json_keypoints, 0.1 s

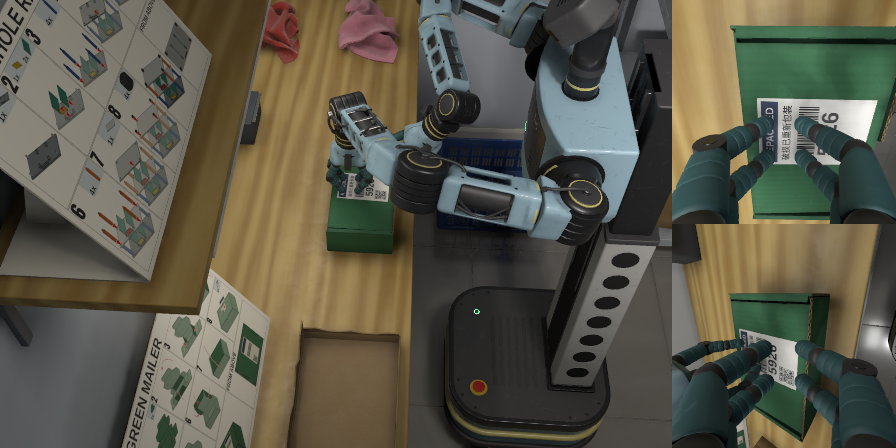R 388 -69 922, 56 -2 -83, -83 -1 -56, 20, tips 19 -18 131, 19 18 131, -19 18 131, -19 -18 131. L 489 -37 889, 1 0 -100, -100 0 -1, 18, tips 19 17 131, 19 -17 131, -19 -16 131, -19 19 132. Base. Camera 372 1148 2235, 8 -62 -78, -100 -9 -3
{"right": {"points": [320.7, -65.9, 1021.2, 404.5, -68.4, 933.1, 371.4, -68.7, 910.7], "thumb": [18.7, -18.1, 131.0], "index": [18.6, 18.0, 131.1], "middle": [-18.6, 18.4, 130.8], "ring": [-18.6, -17.9, 130.7]}, "left": {"points": [487.7, -36.8, 1008.6, 469.8, -36.7, 888.4, 507.6, -36.7, 888.7], "thumb": [18.6, 17.1, 131.1], "index": [18.6, -16.9, 131.1], "middle": [-18.6, -16.2, 131.3], "ring": [-18.6, 18.7, 131.6]}, "base": [0.0, 0.0, 0.000]}

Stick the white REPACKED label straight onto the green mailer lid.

{"right": {"points": [376.4, -125.3, 1050.6, 430.4, -125.3, 941.6, 391.9, -125.2, 929.9], "thumb": [18.7, -17.3, 131.3], "index": [18.6, 17.9, 131.2], "middle": [-18.6, 18.3, 130.8], "ring": [-18.6, -17.4, 130.6]}, "left": {"points": [477.2, -37.0, 1021.5, 457.1, -36.9, 901.4, 499.0, -36.6, 901.7], "thumb": [18.6, 16.1, 131.1], "index": [18.6, -21.7, 132.2], "middle": [-18.6, -20.5, 133.0], "ring": [-18.6, 16.7, 130.6]}}
